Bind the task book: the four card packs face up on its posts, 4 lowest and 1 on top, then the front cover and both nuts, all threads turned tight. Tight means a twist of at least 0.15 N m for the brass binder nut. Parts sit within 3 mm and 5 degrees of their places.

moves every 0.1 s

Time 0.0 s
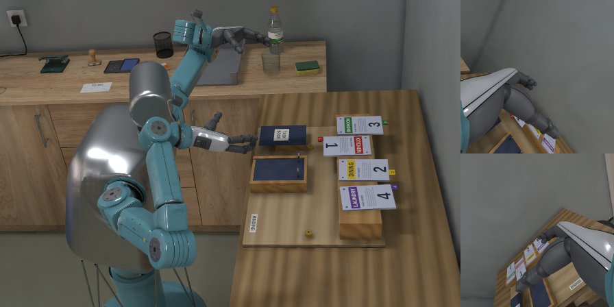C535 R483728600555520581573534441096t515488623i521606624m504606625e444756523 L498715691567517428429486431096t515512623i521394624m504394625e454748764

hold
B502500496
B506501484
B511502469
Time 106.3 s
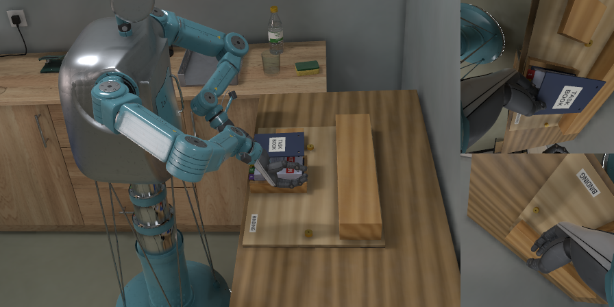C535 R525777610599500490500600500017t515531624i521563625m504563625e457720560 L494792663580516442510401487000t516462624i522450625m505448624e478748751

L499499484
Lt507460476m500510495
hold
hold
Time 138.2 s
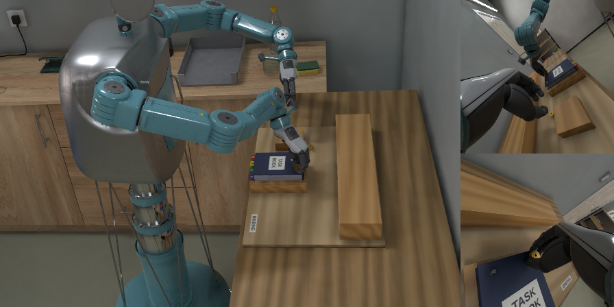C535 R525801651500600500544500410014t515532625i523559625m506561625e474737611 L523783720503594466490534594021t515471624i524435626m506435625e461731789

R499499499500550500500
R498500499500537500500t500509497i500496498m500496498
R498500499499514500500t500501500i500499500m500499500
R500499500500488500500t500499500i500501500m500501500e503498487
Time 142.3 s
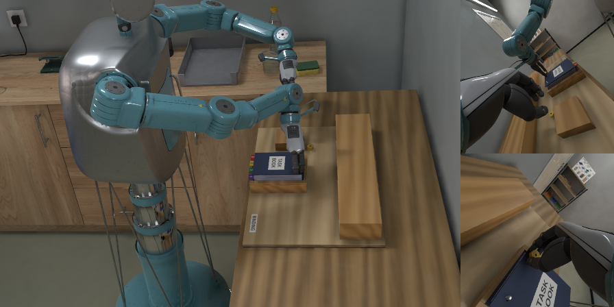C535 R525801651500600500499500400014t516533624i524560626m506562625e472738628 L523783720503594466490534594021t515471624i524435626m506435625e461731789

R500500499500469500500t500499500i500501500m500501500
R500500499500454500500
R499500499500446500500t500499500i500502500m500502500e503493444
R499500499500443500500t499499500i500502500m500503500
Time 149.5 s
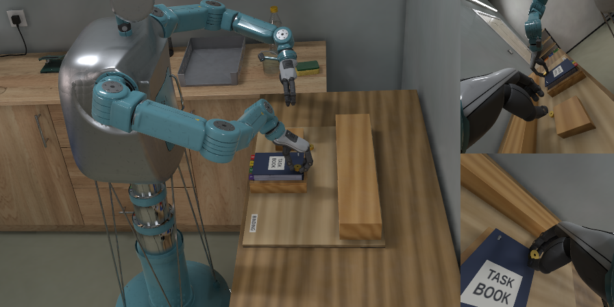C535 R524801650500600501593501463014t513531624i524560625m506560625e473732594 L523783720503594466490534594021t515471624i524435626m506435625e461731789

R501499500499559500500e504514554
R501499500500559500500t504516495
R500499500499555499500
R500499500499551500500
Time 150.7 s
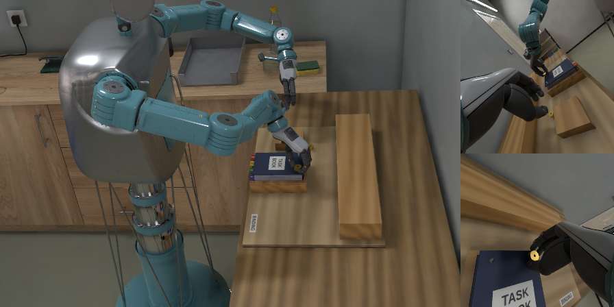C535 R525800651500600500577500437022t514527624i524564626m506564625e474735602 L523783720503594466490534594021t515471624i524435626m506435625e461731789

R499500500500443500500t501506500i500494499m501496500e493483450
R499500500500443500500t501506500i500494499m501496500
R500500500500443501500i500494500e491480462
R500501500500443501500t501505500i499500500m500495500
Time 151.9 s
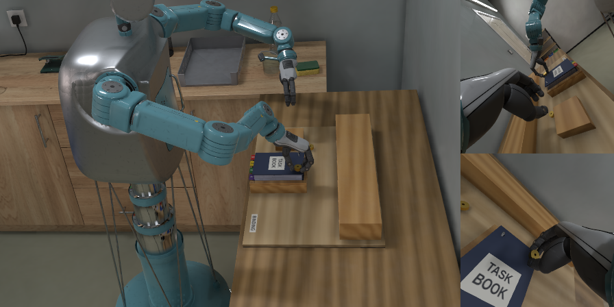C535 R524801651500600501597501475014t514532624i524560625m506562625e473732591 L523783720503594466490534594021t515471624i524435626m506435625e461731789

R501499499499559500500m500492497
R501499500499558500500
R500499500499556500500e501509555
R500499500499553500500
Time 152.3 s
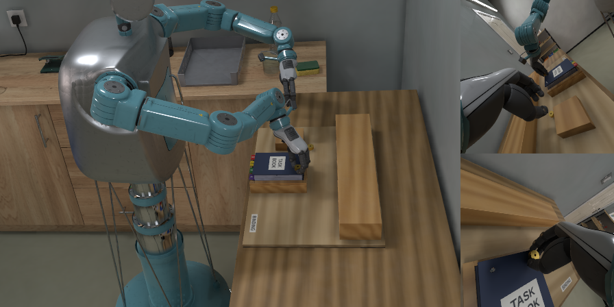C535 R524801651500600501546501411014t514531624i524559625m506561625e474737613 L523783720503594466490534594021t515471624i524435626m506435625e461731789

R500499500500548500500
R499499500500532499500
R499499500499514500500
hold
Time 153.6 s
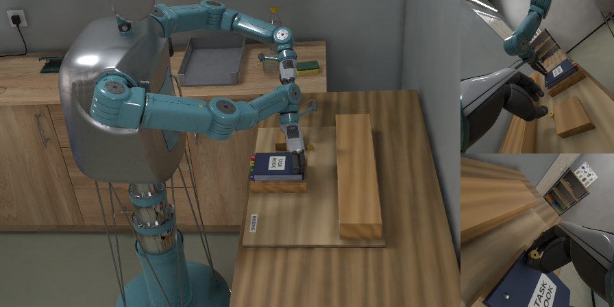C535 R524801651500600500505500400015t515531624i524560626m506562625e472737627 L523783720503594466490534594021t515471624i524435626m506435625e461731789

R501499499500471500500t499500500i500501500m500501500e504500466
R501499500500455500500t500499500
R499500499500446500500t500499500i500502500m500502500
R499500499500443501500t500499499i500503500m500503500e501490444
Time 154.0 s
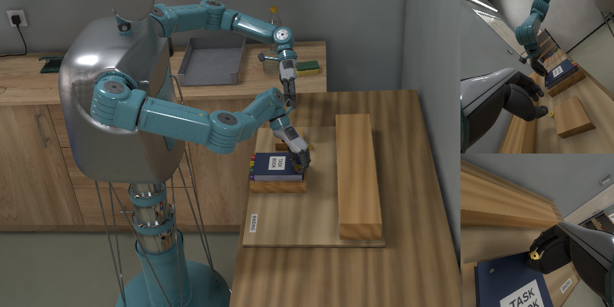C535 R525800650501600500564499423019t515528625i524562625m506563626e474737610 L523783720503594466490534594021t515471624i524435626m506435625e461731789

R499500500500442501500t500496499i500506500m500505500
R499500500500442501500t500501500i499497500m500497500e495483449
R499500500501442500500t500501500i499495500m500494500
R500500500501443500500t500500501m500494500e491481458
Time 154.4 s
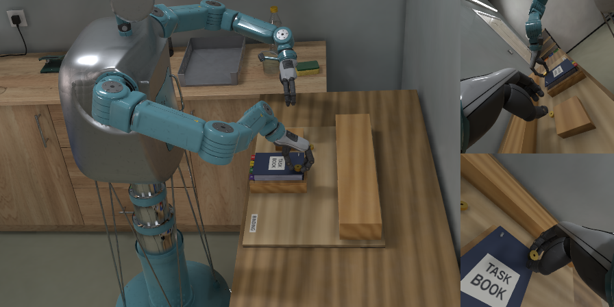C535 R525800650500600500600500495019t515528624i524561626m506562626e472731589 L523783720503594466490534594021t515471624i524435626m506435625e461731789

R500501500500443501500t500499500i500499499m500494499
R499501501500445501500t501504499i500497499m500498499e496476479
R500499501501466500500t501511498i499494498m500496498
R500499501502494499500t502516496i498491498m499495497
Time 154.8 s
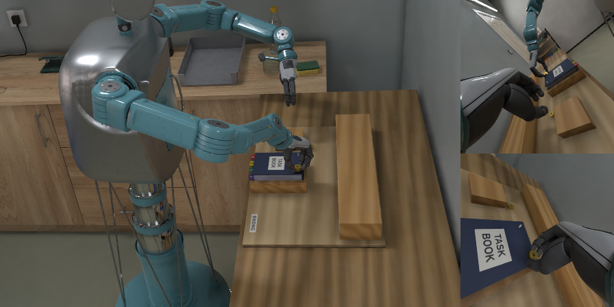C535 R525800650500600499585500552015t515530624i524562626m506559625e471722580 L523783720503594466490534594021t515471624i524435626m506435625e461730789

R499500501501523500500t501513496
R500500500500544501500t501511497i499492498e503519515
R500500501500555500500t502511497i499490497m500495498
R501499501500558499500t503513497m500494498e509518538
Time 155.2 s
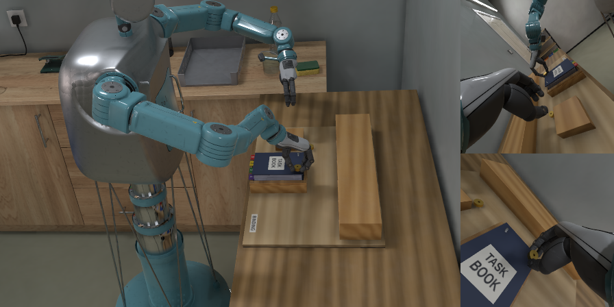C535 R524801650500600500600500494014t513531624i524560626m506559624e471729585 L523783720503594466490534594021t515471624i524435626m506435625e461731789

R501499501500559500500t504514496
R501499501500559500500
R500499500499559500500e505514554
R500499500499559500500
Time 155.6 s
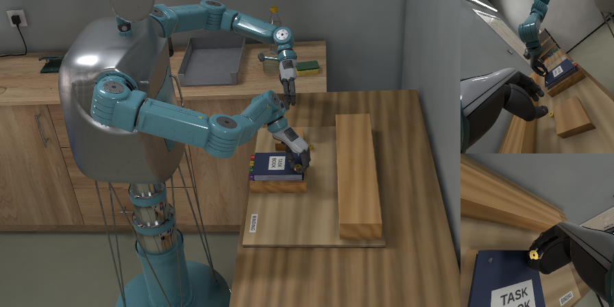C535 R524801650500600501563501422013t513530624i524560626m506558625e474736604 L523783720503594466490534594021t515471624i524435626m506435625e461731789

R501499501499556500500
R501499501499552499500t506515496
R500499500499538499500t503509498i499495499m500497499
R500499500500515500500t501501500i500499500m500499500
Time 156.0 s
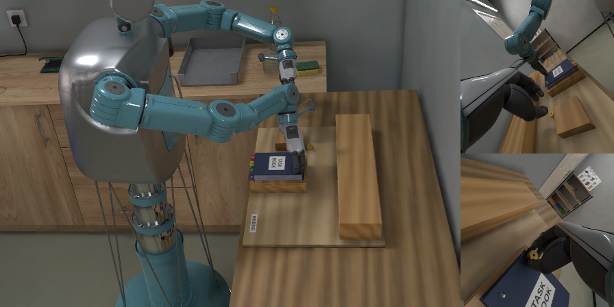C535 R524800650500600500506500400014t513530624i524560626m506558625e472738625 L523783720503594466490534594021t515471624i524435626m506435625e461731789

R502499500500489500500t500499500i500501500m500501500e503498488
R502500500500466499500t500498500i500501500m500501500
R501500500500451499500t500498499i500502499m500502499
R500500500500444500500t500498500i500503500m500502500e502492445
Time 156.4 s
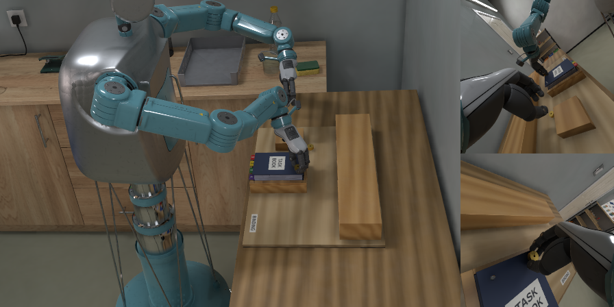C535 R525800650501600500554500416019t513527624i525562626m506561625e474738613 L523783720503594466490534594021t515471624i524435626m506435625e461731789

R500500500500443500500t501494500i500508500m500508500
R499500500500443500500t502494500m500509500e497484448
R499500500500443501500t503505500i499493499m501496500
R500500500500442501500t502507500i499493499m501496500e491482455
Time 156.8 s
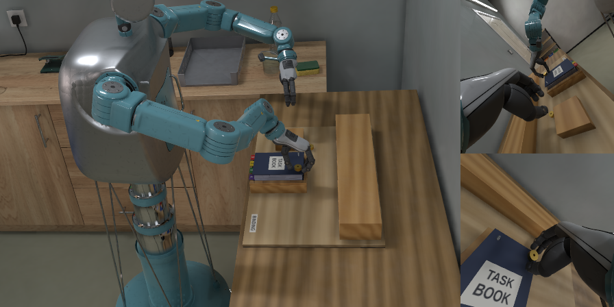C535 R524801651500600499599500483024t514525624i524564626m506565625e473732592 L523783720503594466490534594021t515471624i524435626m506435625e461731789

R500500500501443500500t501506500
R499500500501444500500t500505500i500499500m500495500e493478470
R500500500501453500500t500499500i500499500
R502499500501477500500t500501500m500499500
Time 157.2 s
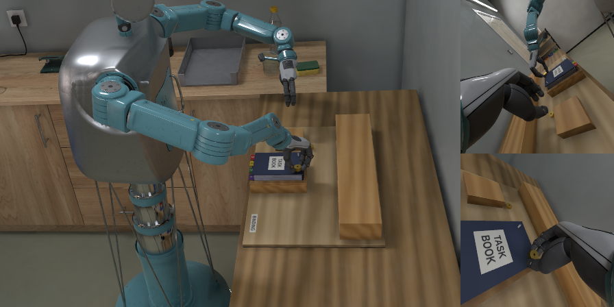C535 R525801650500600500586500552017t515529624i524562626m507560626e470724580 L523783720503594466490534594021t515471624i524435626m506435625e461731789

R501499500501505500500t501506498i499495498m500498498
R499500500500532501500t501514496i499493498m499497497
R500500500500550500500t501511497i499495498e504520521
R501499501500557500500t502511497i499494498m500495498
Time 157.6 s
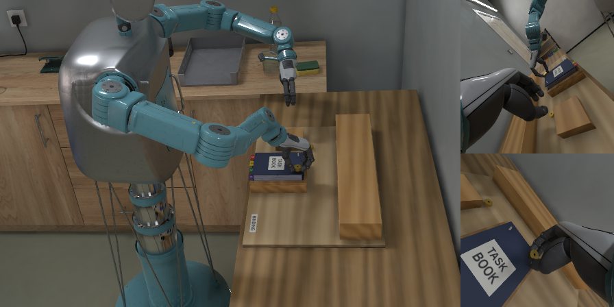C535 R524801650499600500599501516014t514531624i524561625m506560624e471728583 L523783720503594466490534594021t515471624i524435626m506435625e461730789

R502499501500559499500t502511497i498493498m500495498e510517542
R501499500499559499500t502513496
R501499500499559499500
R501499500499559500500t503513496e503512555
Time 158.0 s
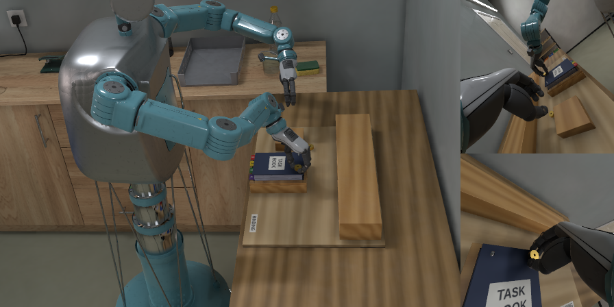C535 R524801651500600501571501430014t514531624i524561625m506560624e473736601 L523783720503594466490534594021t515471624i524435626m506435625e461731789

R501499499500557500500
R501499499500554500500
R501499499499549500500e497496554
R500499500499533500500
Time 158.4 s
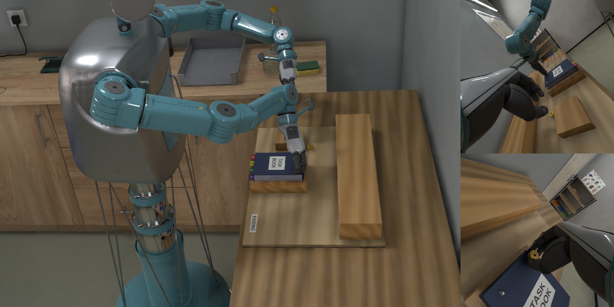C535 R524801651500600501507501400014t514531624i524561625m506560624e473738624 L523783720503594466490534594021t515471624i524435626m506435625e461731789

R500498499499515500500
R500499499
Rt503509497i499495498m500497499
Rt503508498m500498499
R500499500500498500500t502505499i499497499m500499500
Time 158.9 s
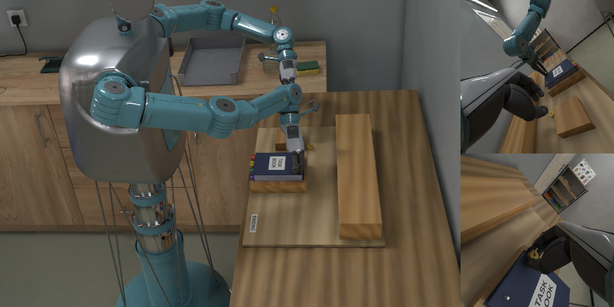C535 R524801650500600500500500400015t514531624i524561625m506560625e472737628 L523783720503594466490534594021t515471624i524435626m506435625e461731789

R500499500500493500500t500501500i500499500
R501499500500483500500t500499500i500501500m500501500
R501499500500466499500t500499500i500501500e505500462
R501499500500452499500t500498500i500502500m500502500
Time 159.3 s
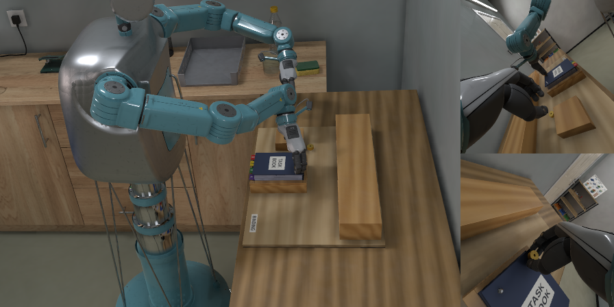C535 R525800650501600500526500403018t514529624i524562625m506562625e473737620 L523783720503594466490534594021t515471624i524435626m506435625e461731789

R500500500500445500500t500498500i500503500m500502499
R499501500500443501500t499496499i500504500m500504499e500488446
R499501499500442501500
R499500499500442501500t501504500i500495500m500497501e494483450
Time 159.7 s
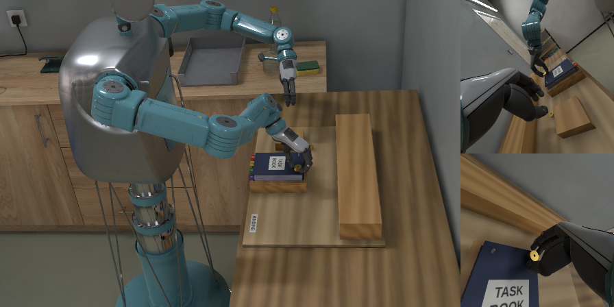C535 R525800650500600500588499452025t514526623i524566625m506565624e474733598 L523783720503594466490534594021t515471624i524435626m506435625e461731789

R500500500501443501500t501503501i500495500m500497501
R500500500501443500500i500495500e491481461
R500500500501444500500t500503501i500499500m500495500
R500500500501451500500t500504500
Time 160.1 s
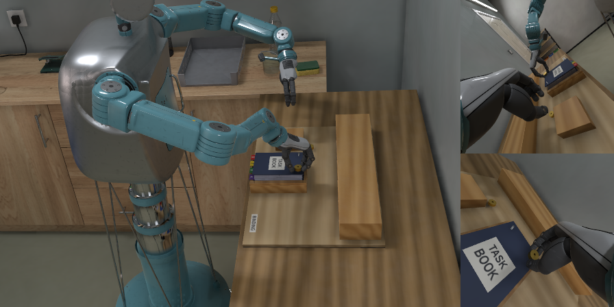C535 R524801650500600499595500532019t515529624i524563626m506562625e471725581 L523783720503594466490534594021t515471624i524435626m506435625e461730789

R501499501t500505500m501500500
R500499501501502500500t500503499i499496499m500499499
R500500501500530501500t501509497i499494498m500496498e502512509
R500500501500549500500t502514495i499491497m500492496
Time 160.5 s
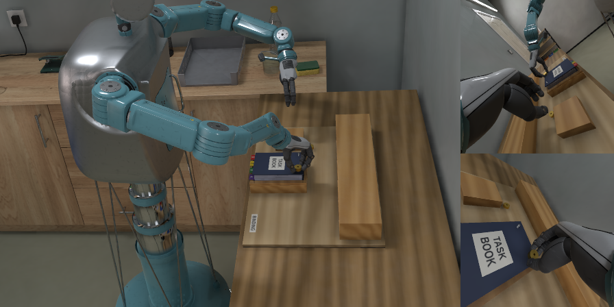C535 R524801650499600500593501537016t515531624i524562626m506562626e471725581 L523783720503594466490534594021t515471624i524435626m506435625e461731789

R501500500500557499500t502515495m500491496e508520531
R501499500500559499500
R501499500500559500500
R501499500499560500500i498493498e506516552
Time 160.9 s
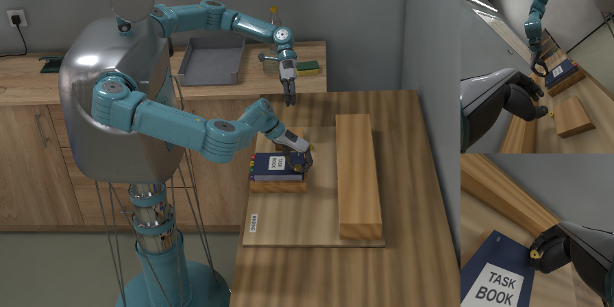C535 R524801650500600501595501468014t515532624i525560625m507561625e473733595 L523783720503594466490534594021t515471624i524435626m506435625e461731789

R501499500499560500500
R501498500499558499500
R501498499499555499500
R501499499499551499500t503513496i499494498m499493497e496498555
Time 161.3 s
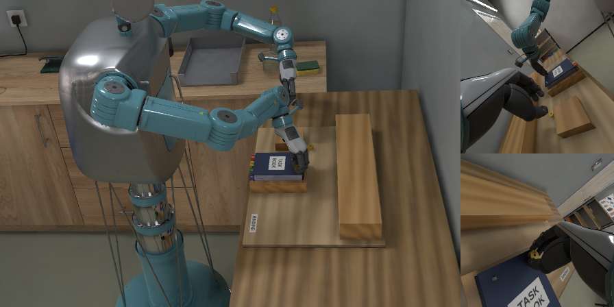C535 R525801651500600501532501405014t513531624i524560625m506561625e473738617 L523783720503594466490534594021t515471624i524435626m506435625e461731789

R499499500499533500500t502506498i499498499m500497499
R499499500499508500500t501500500i500501500m501500500
R500499499499481499500t500499500i500501500m501501500
R501499499500460499500t500498500i500501500m500502500
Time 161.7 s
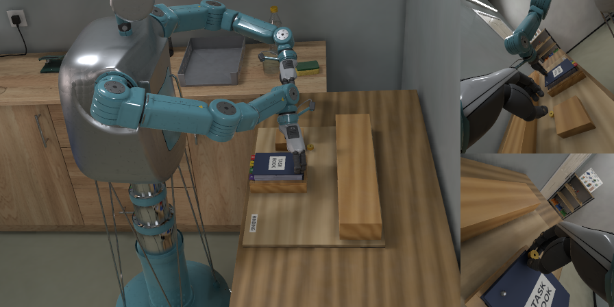C535 R525801651500600500516500401017t514530624i524561625m507562625e473737623 L523783720503594466490534594021t515471624i524435626m506435625e461730789

R500499499500448500500t500498500i500502500e504495446
R500500499500444500500t500497500i500504500m500503500
R500500499500443500500t500495500i500506500m500505500
R499500500500443500500t501498500i500503500m500502500e496484449
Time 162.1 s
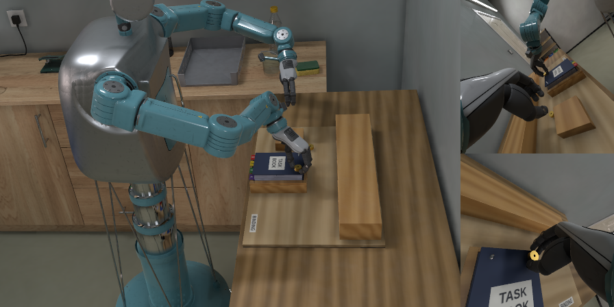C535 R525800650500600500581500442024t514527624i524565625m507565625e474735601 L523783720503594466490534594021t515471624i524435626m506435625e461730789

R499500500500443500500t501505500i499495500m500495500
R500500500500443500500t501506500i499495500m500495500e492481456
R501500499500443500500i500495500m500495500
R500500500501444501500t500504500i500500499m500499500
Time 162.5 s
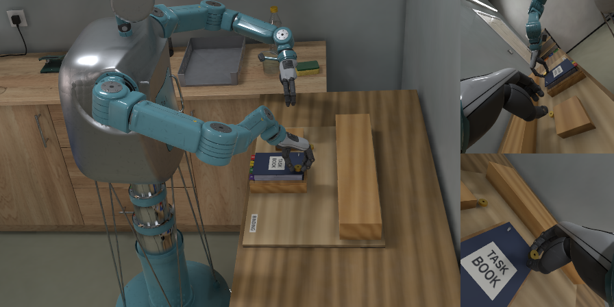C535 R524801650500600499598500520018t515530624i524563626m507562626e471727583 L523783720503594466490534594021t515471624i524435626m506435625e461731789

R501499500501459500500t500501500e498480487
R501498500501485500500t500504499i499496499m500497499
R500499501500514500500t501510497i499493499m499494497
R500500501500539500500t501515495i499491498m499492496
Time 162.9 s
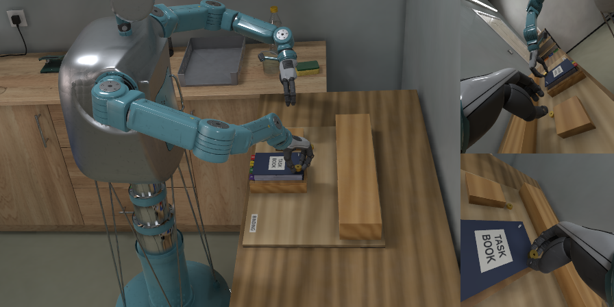C535 R524801650500600500589500545016t515531624i524562625m506562625e470724580 L523783720503594466490534594021t515471624i524435626m506435625e461730789

R500500500500553500500t502512496e505521524
R501499500500558499500t503513496
R501499500500559499500e510517543
R501499500500559499500i498493498m500494498
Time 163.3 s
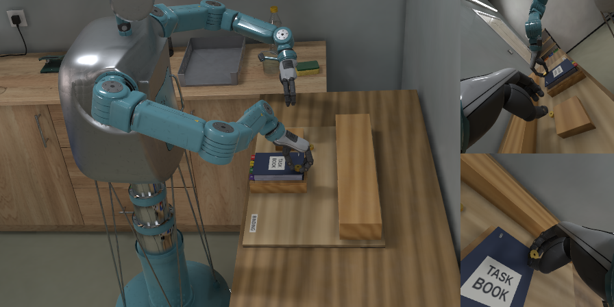C535 R524801650500600501595501469014t514532624i524561625m506560624e473732592 L523783720503594466490534594021t515471624i524435626m506435625e461731789

R501499500499559500500
R501499500499559500500e502512556
R501499500499557500500
R501499500499553499500
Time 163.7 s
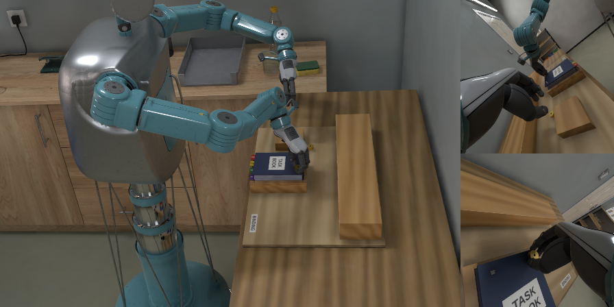C535 R524801651499600501542501409014t514532624i524561625m506560625e474737614 L523783720503594466490534594021t515471624i524435626m506435625e461731789

R500499499499546499500
R500499499499528500500
R500499499499511500500
Rt503512496i499494498m500496498
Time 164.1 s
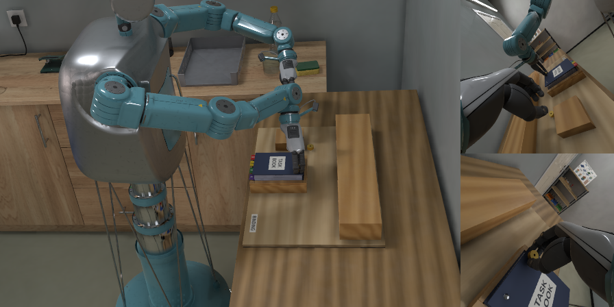C535 R524801651500600500501500400014t514532624i524561625m506560625e472737628 L523783720503594466490534594021t515471624i524435626m506435625e461731789

Rt503509498i499496499m500497499
Rt503510497
R500499500500497500500t501505499i499498500m500498500
R500499499500492500500t500501500i500499500m500500499
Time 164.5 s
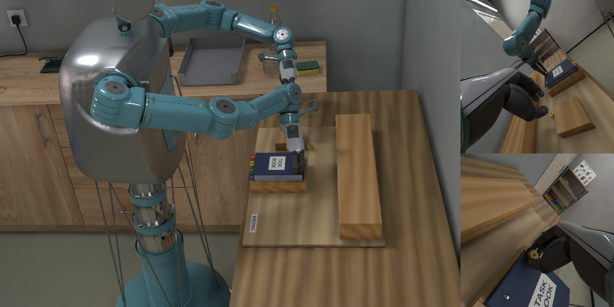C535 R524800651500600500502500400015t515531624i524562626m506560625e472737628 L523783720503594466490534594021t515471624i524435626m506435625e461731789

R501500499500479500500t500499500i500501500m500501500e504500474
R501500500500461500500t500499500m500502500
R500500500500449500500t500498500i500503500m500502500
R500500500500444500500t500497500i500504500m500503500e501492444
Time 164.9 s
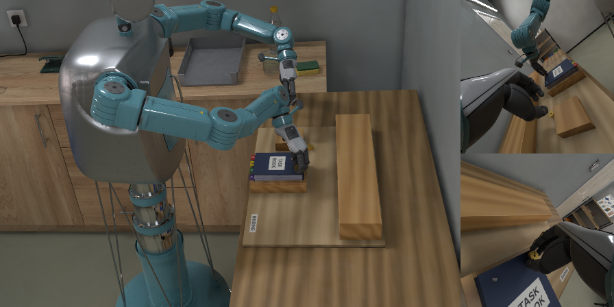C535 R525800651500600500549500413019t515528624i524563626m506562625e474737612 L523783720503594466490534594021t515471624i524435626m506435625e461731789

R500500499500443500500t500495500i500506500m500506500
R499500500500442501500e496484447
R499500500501442501500t500506500i500494500m501495500
R500500500501442501500t500507500i500494500m501495500e491481455
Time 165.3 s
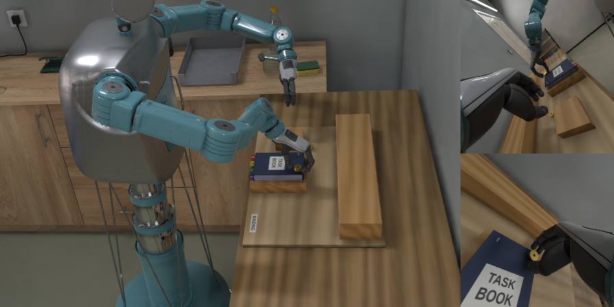C535 R524800650500600500597500477027t515525625i524567626m506567625e473732591 L523783720503594466490534594021t515471624i524435626m506435625e461731789

R500500500501443500500i500494500
R500500500500444500500t500506500m500495500e494477474
R500500500501457500500t500503499i499497499m500498499
R501499500501483500500t501508497i499494498m499495498
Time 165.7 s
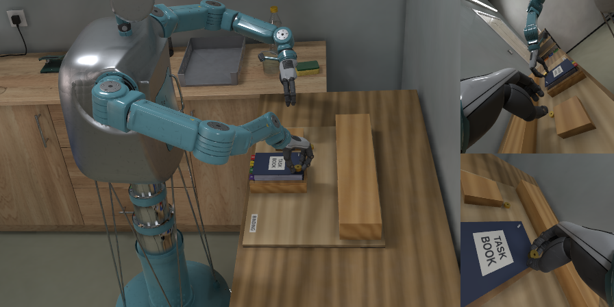C535 R524801650500600499587500550017t515531625i524563626m507562626e470723580 L523783720503594466490534594021t515471624i524435626m506435625e461730789

R500500501501511500500t501514495i498491497m499493496
R500499501500536500500t501516495i499490497e502517512
R501499501500552500500m500493497
R501499501500558500500e509519535
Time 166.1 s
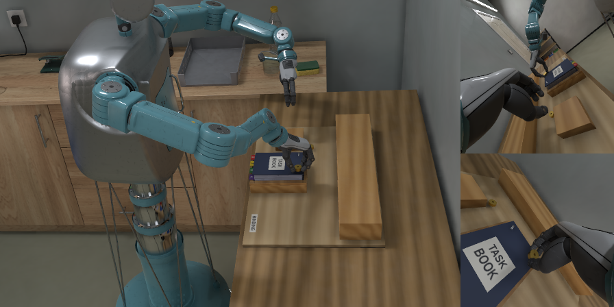C535 R524801650499600500597501523014t514532624i524561625m506561625e471729584 L523783719503594466490534594021t515471624i524435626m506435625e461731789

R501499500500559499500t504515495
R501498500500559499500
R501498500499559499500e506514553
R501498500499559500500
